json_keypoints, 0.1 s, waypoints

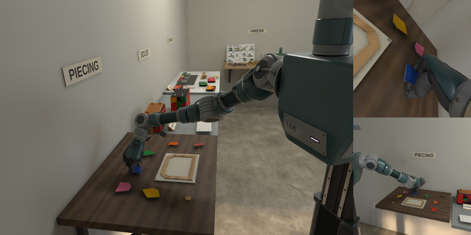R 477 -529 828, 16 -9 -98, 48 87 0, 26, tips 17 19 106, 16 76 108, 7 43 66, -10 41 59, -22 40 54. Base. Camera 503 441 1446, -21 -91 -36, -97 24 -4
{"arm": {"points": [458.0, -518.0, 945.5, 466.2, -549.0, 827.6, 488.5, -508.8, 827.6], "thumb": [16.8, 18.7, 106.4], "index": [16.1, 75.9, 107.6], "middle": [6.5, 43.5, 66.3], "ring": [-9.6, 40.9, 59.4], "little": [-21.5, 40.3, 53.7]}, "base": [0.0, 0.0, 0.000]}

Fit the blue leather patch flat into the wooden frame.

{"arm": {"points": [444.5, -516.7, 955.6, 452.0, -542.4, 837.6, 471.2, -517.7, 837.6], "thumb": [16.0, 21.1, 106.5], "index": [16.1, 72.5, 106.8], "middle": [6.5, 43.5, 66.2], "ring": [-9.7, 40.1, 59.8], "little": [-21.3, 40.3, 53.5]}, "base": [0.0, -0.1, 0.000]}
